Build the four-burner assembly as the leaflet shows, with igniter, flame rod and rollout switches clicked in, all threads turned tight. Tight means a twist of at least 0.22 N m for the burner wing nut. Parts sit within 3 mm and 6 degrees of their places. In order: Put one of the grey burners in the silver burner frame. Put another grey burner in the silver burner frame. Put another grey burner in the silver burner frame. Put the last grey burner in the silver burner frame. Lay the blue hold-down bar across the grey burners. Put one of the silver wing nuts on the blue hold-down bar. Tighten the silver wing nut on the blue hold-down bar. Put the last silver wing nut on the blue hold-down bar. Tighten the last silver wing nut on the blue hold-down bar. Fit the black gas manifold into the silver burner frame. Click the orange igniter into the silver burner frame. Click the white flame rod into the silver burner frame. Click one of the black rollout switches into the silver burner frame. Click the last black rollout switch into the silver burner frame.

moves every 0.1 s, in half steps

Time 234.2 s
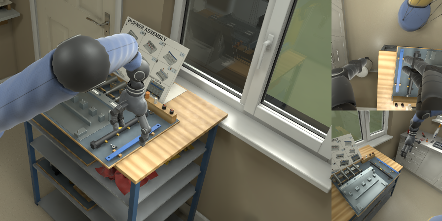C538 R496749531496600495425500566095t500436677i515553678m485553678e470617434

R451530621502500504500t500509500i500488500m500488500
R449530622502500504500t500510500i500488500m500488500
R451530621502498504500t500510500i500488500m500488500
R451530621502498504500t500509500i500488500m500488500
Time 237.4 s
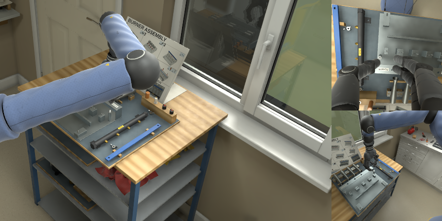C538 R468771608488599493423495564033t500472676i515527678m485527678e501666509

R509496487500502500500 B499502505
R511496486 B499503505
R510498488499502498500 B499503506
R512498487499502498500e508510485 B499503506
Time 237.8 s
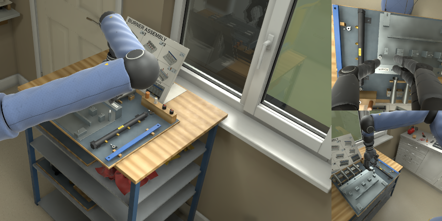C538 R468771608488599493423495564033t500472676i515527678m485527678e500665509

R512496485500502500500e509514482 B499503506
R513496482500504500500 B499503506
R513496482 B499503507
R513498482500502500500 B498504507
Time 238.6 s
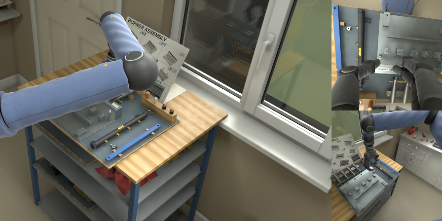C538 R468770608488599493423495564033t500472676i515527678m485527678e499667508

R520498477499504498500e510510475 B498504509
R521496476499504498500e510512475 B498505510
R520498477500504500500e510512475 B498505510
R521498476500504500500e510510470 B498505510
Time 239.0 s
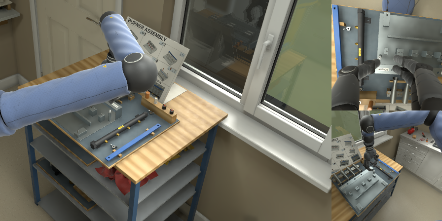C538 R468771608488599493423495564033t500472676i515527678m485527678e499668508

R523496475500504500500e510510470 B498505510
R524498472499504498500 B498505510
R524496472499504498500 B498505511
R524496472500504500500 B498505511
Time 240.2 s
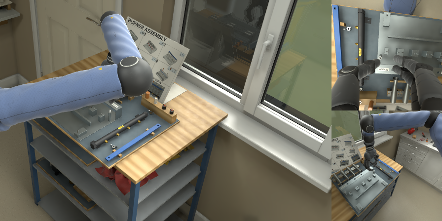C538 R469770607488599494423495564033t500472676i515527678m485527678e496671507

R531498469499504498500e504498464 B497507513
R530496467500506500500e504496462 B497507513
R528494466500506500500 B498507514
R529496465500506500500 B498506514
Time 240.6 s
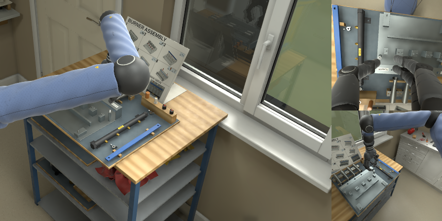C538 R468770608488599494423495564033t500472676i515527678m485527678e493670507

R534498465499506498500 B497506514
R536498464499506498500e504498462 B497507514
R531496464500504500500e504498462 B497507514
R529494465500504500500e504498462 B497507514
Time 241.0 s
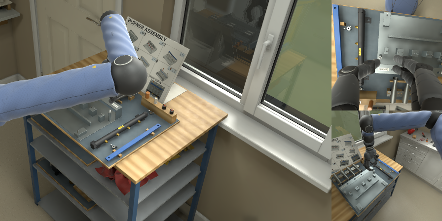C538 R469770607488599493423495564033t500472676i515527678m485527678e491670506

R533496463499506498500e504500462 B497507514
R536498464499506498500e504500462 B497508515
R533498463500506500500e504502462 B498507515
R533496463500506500500e503500461 B498507514
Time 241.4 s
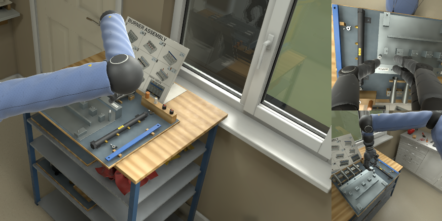C538 R468770608488599493423495564033t500472676i515527678m485527678e488670506

R535496462499506498500e503500461 B497507514
R535496462499506498500e504502462 B497508515
R532496461499506498500e502498463 B497507515
R533498463500506500500e502500463 B497507515
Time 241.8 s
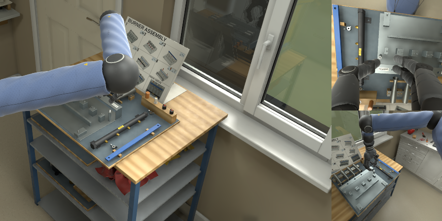C538 R469770608488599493423495564033t500472676i515527678m485527678e485669506

R535496462500506500500e503502461 B497507515
R537496461499506498500e502500463 B497508515
R535496462499506498500e502500463 B497508515
R533496463499506498500e502500463 B497508515
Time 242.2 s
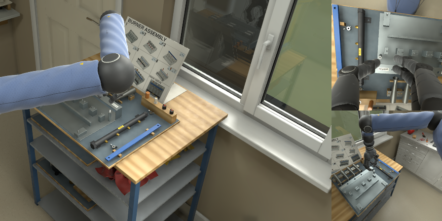C538 R468770608488599493423495564033t500472676i515527678m485527678e482669506

R533496463499506498500e501500466 B497507515
R534498461500506500500e500500464 B497507515
R535498462500506500500e500500464 B497507515
R535496462499506498500e501498466 B497507515
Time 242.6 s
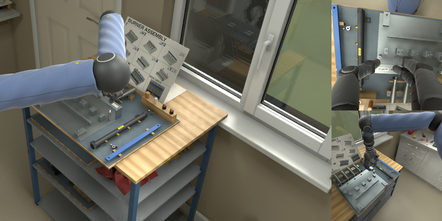C538 R468771608488599494423495564033t500472676i515527678m485527678e479669506

R535496462499506498500e500498469 B497507515
R535496462500506500500e499498467 B498508515
R535496462500506500500e499500467 B498508515
R535496462499504498500e500498469 B497507514
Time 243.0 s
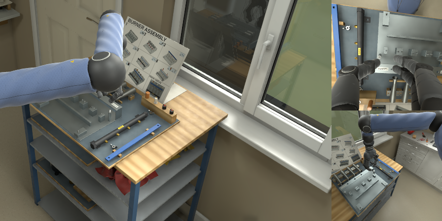C538 R468770608488599494423494564033t500472676i515527678m485527678e475669506

R532496461499504498500e499498471 B497507514
R534498461499506498500e500498469 B497507515
R531498464499506498500e499498471 B497507514
R534496465499506498500e499496471 B497507514
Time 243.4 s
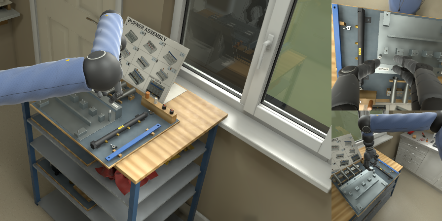C538 R468771608488599494423495564033t500472676i515527678m485527678e472668506

R533496463500506500500e499500471 B497507514
R533496463500506500500e499500471 B497507514
R531496464499504498500e498498474 B498507514
R529494465499504498500e497494477 B498507514
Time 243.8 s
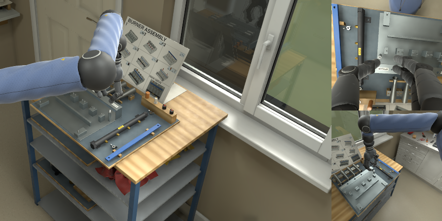C538 R468771608488599494423495564033t500472676i515527678m485527678e468668506

R530496467499506498500e497494477 B497507514
R531498464500506500500e499500476 B497506513
R531496464500506500500e500502478 B497506513
R532496466e500500478 B498507513
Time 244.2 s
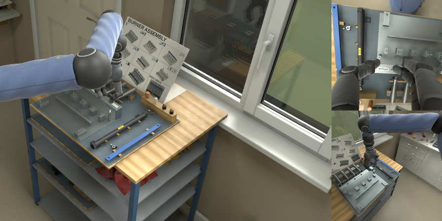C538 R468771608488599494423494564033t500472676i515527678m485527678e464668506

R530496467499504498500e499500480 B498507513
R527496469499506498500e498500479 B498506512
R526498467 B497506512
R529496468500504500500 B497506512
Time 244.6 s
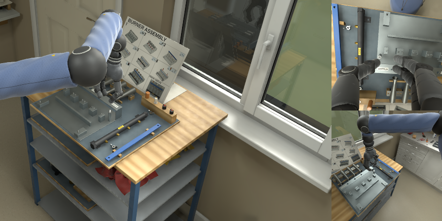C538 R468771608488599493423495563033t500472676i515527678m485527678e461667507

R527496469500506500500 B498506512
R527496469 B498505512
R526498471499504498500 B498505512
R526498471499504498500 B498506511
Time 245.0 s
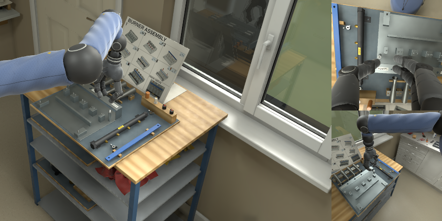C538 R468771608488599493423495563033t500472676i515527678m485527678e457666508

R524496472499504498500 B498506511
R521494471500504500500 B498505510
R522496473500504500500e501504484 B498505510
R524498472500504500500 B498505510
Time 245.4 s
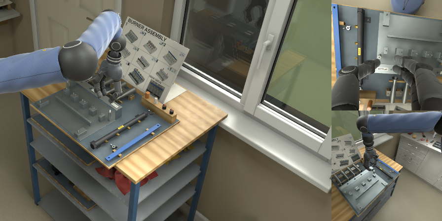C538 R468771608488599493423495563033t500472676i515527678m485527678e454664509

R523498475500504500500 B498505510
R521496476499504498500 B498504509
R520496477499504498500 B498504509
R520496477500504500500 B498504509
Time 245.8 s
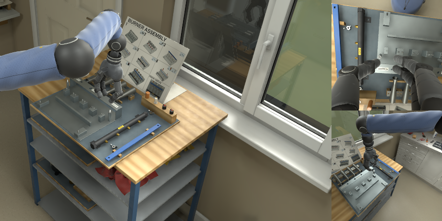C538 R468771608488599493423495564033t500472676i515527678m485527678e451662510

R518496478 B499504508
R516496479502502499500 B499504508
R517496480501504497500 B498504508
R516496479499504498500 B498504507
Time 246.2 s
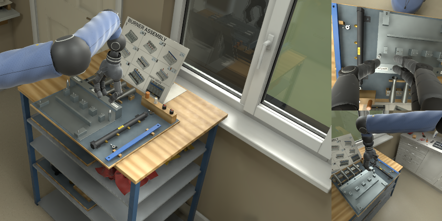C538 R468771609489599493423495563033t500472676i515527678m485527678e448661511

R514496479 B499504507
R515498481500502500500 B499503507
R514496484 B499503506
R514496484500502500500 B499503506
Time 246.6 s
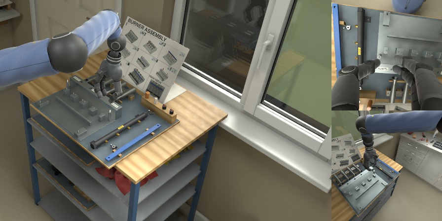C538 R468771608488599493423495563033t500472676i515527678m485527678e446659512

R511496486500504500500 B499503505
R509496487 B499502505
R508496485 B499502505
R509496487 B499502505
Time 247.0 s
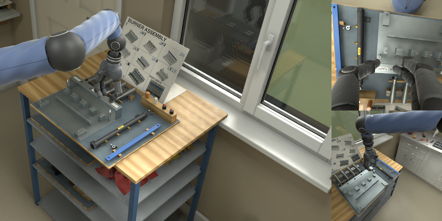C538 R468771609488599493423495563033t500472676i515527678m485527678e444659513

R508496489500502500500 B499502504
R508496489 B499502503
R506498490 B500502503
R504496491 B500501503
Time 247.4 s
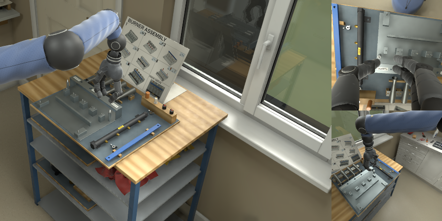C538 R468771609488599493423495563033t500472676i515527678m485527678e443658513

R503496492500502500500 B499501502
R503498492 B499501502
R503498492
R500496496 B500501501
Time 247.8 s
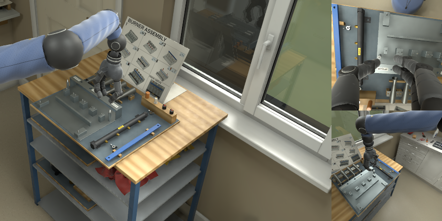C538 R468771608488599493423495563033t500471676i515527678m485527678e442658513

hold
R498496496
hold
hold
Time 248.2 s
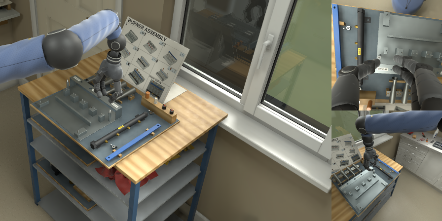C538 R468771608488599493423495563033t500472676i515527678m485527678e442658513

hold
hold
R491502518e499498530
R482506540e497494553
R473512567498500501500e506516573
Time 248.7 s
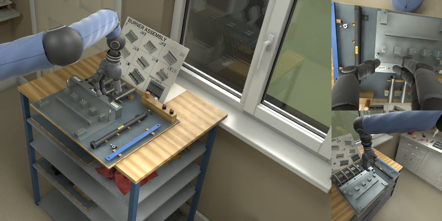C538 R467771612488599493423495563033t500471676i515527678m485527678e441656518

R468518583499500503500e514542580
R471520580
R474514564501500502500
R478508554
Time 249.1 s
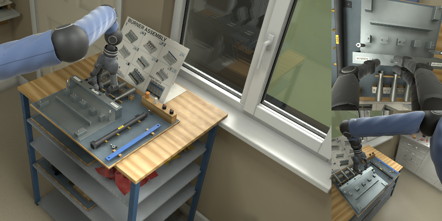C538 R461776629486599491423495563033t500471676i515527678m485527678e443664533

R477506552
R477508552501500502500
R479510551
R480510550
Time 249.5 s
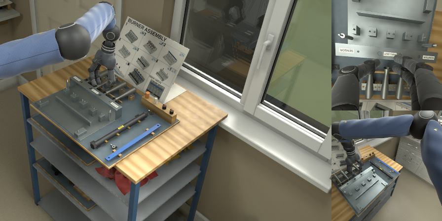C538 R457778641485599491423494563033t500471676i515527678m485527678e443668544

R482508549500502500500e486500561
R481506547e475478566
R479508551501500502500e465464573
R477508556e459460579
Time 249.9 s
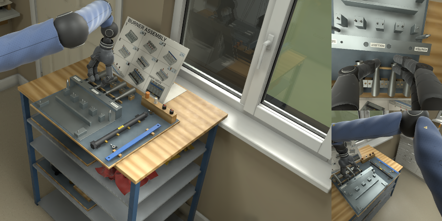C538 R454781652485598490423494564033t500471676i515527678m485527678e438663557

R476510559e455464581
R476510559501500502500e452470582
R475512566e445476590
R472514577e438480600
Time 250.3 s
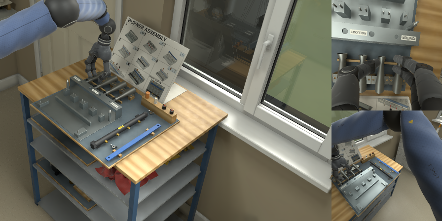C538 R450784664484598489423494564033t500471676i515527678m485527678e428655575

R470512578501500502500e440492595
R474508560e460508572
R485504537e480516541
R496498513e496514518
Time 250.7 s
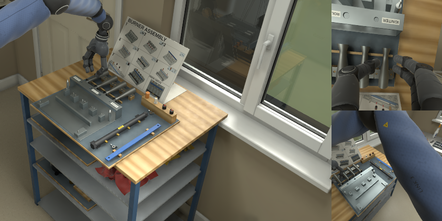C538 R444788679483598489423494564033t500471676i515527678m485527678e418653590

Re500512509
R498494496
hold
hold
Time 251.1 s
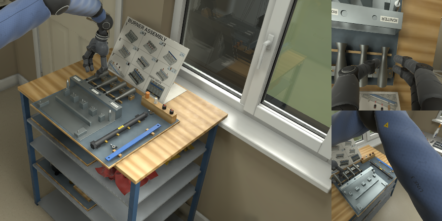C538 R444788680483598490423493564033t500471676i515527678m485527678e418653590

hold
hold
hold
hold
hold
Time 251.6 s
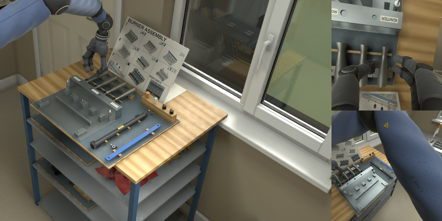C538 R444788680483598490423493564033t500471676i515527678m485527678e418653590

R497492495
hold
hold
hold
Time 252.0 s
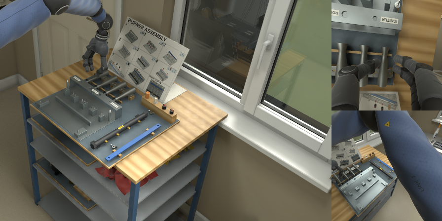C538 R444787679483598490423493564033t500471676i515527678m485527678e419653589

R501512497501502502500
R504530498
R505536497
R502532499t500503500i500498500m500498500
